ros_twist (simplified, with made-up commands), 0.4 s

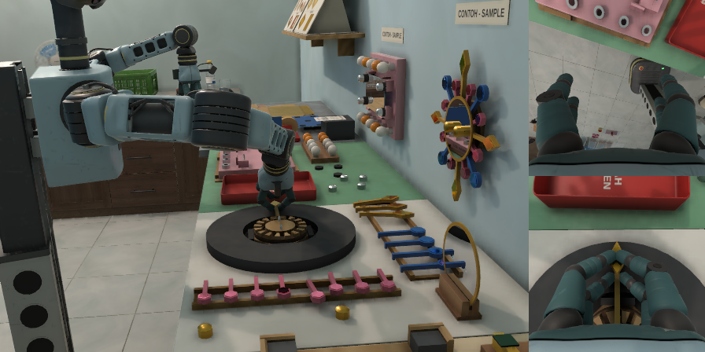R 476 -89 50, 16 55 -82, 96 -28 0, 0, tips 19 -8 130, 19 6 131, -19 10 132, -19 -10 132. L 382 395 227, 0 0 -100, 0 -100 0, 112, tips 19 66 131, 19 -66 131, -19 -66 131, -19 66 131. Base. Camera 53 -1240 488, 31 90 -29, 94 -34 -4

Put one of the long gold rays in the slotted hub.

right_twist: {linear: {x: 0.000, y: 0.000, z: -0.001}, angular: {x: 0.00, y: 0.00, z: 0.00}}
right_gripper: {position: 0.011}
right_thumb: {thumb_x: 0.000, thumb_y: -0.021, thumb_z: 0.003}
right_index: {index_x: 0.000, index_y: 0.029, index_z: 0.005}
right_middle: {middle_x: 0.000, middle_y: 0.028, middle_z: 0.006}
right_ring: {ring_x: 0.000, ring_y: -0.030, ring_z: 0.005}
left_twist: {linear: {x: 0.000, y: 0.000, z: 0.000}, angular: {x: 0.00, y: 0.00, z: 0.00}}
left_gripper: {position: 0.112}
left_thumb: {thumb_x: 0.000, thumb_y: 0.000, thumb_z: 0.000}
left_index: {index_x: 0.000, index_y: 0.000, index_z: 0.000}
left_middle: {middle_x: 0.000, middle_y: 0.000, middle_z: 0.000}
left_ring: {ring_x: 0.000, ring_y: 0.000, ring_z: 0.000}
cmd_vel: {linear: {x: 0.000, y: 0.000}, angular: {z: 0.000}}
